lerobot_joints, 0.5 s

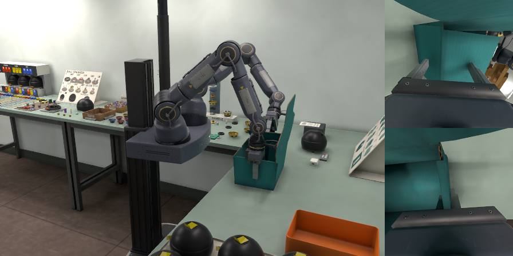R joints -22 54 -24 108 -2 23 14, 441 -153 838, 1 0 -100, -9 -100 0, 9. L joints 27 49 24 99 9 43 -20, 461 96 924, -7 -71 -70, -6 -69 72, 100. Torso joints 574. Base. Camera 600 -1501 1475, -30 91 -30, 95 31 -1
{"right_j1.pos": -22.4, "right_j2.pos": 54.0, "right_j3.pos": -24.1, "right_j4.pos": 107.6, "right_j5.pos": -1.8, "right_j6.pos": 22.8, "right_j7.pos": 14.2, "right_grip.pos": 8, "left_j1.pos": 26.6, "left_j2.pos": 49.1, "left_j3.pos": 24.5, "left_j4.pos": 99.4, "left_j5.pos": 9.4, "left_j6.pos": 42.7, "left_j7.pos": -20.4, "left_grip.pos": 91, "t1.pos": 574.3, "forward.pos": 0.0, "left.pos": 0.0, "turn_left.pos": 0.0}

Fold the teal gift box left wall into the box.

{"right_j1.pos": -22.1, "right_j2.pos": 54.3, "right_j3.pos": -23.8, "right_j4.pos": 107.1, "right_j5.pos": -1.8, "right_j6.pos": 23.3, "right_j7.pos": 14.0, "right_grip.pos": 6, "left_j1.pos": 16.5, "left_j2.pos": 45.5, "left_j3.pos": 18.1, "left_j4.pos": 101.3, "left_j5.pos": 5.0, "left_j6.pos": 38.8, "left_j7.pos": -11.7, "left_grip.pos": 89, "t1.pos": 574.1, "forward.pos": -0.1, "left.pos": 0.0, "turn_left.pos": 0.0}
